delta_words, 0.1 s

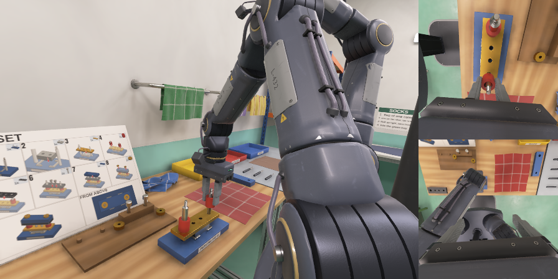R 136 -79 586, 0 100 0, 53 0 85, 110. L 32 304 599, 0 100 -1, -80 1 61, 28. Base. Camera 406, 2 20 98, 100 -9 0

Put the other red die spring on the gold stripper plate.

R right 0 tipaway 0 L down 5 near 1 close 28 B500500500
